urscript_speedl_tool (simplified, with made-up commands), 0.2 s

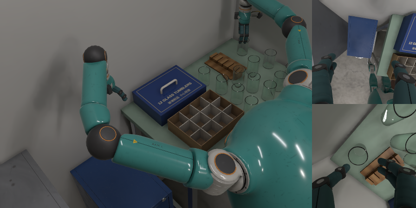R 342 1048 1454, -2 100 -1, -3 -1 -100, 65, tips 0 -42 145, 12 40 146, -12 40 146. L -241 892 855, 0 100 0, 71 0 71, 126, tips 0 75 145, 12 -74 147, -12 -74 147. Base. Camera 1968, -6 72 70, 100 8 0

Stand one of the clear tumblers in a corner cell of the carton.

right: speedl(in_tool([0.026, -0.069, -0.001, 0.01, 0.02, -0.13]), a=5)
right: rq_move(123)
right: set_thumb([0.000, 0.000, 0.000])
right: set_index([0.000, 0.000, 0.000])
right: set_middle([0.000, 0.000, 0.000])
left: speedl(in_tool([0.000, 0.000, 0.000, 0.00, 0.00, 0.00]), a=5)
left: rq_move(0)
left: set_thumb([0.000, 0.000, 0.000])
left: set_index([0.000, 0.000, 0.000])
left: set_middle([0.000, 0.000, 0.000])
set_base([0.000, 0.000, 0.00])
